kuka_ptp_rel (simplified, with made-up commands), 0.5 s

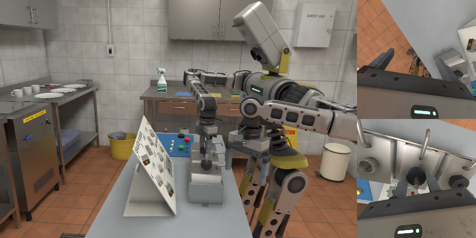R joints 94 12 -105 110 -92 75 -97, 332 12 154, 1 0 -100, -24 97 0, 45. L joints 125 93 -119 126 -88 95 66, 310 380 233, 1 0 -100, 55 -84 0, 110. Torso joints 467. Base. Camera 629 1033 607, -16 -94 -29, -99 16 2

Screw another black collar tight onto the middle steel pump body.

R: PTP_REL {A1 0.57, A2 -0.27, A3 0.24, A4 -0.23, A5 1.02, A6 0.19, A7 63.49}
R: GRIP(39.1)
L: PTP_REL {A1 0.45, A2 -0.12, A3 0.46, A4 -0.13, A5 0.58, A6 0.73, A7 0.02}
SET_torso({t1 -4.5})
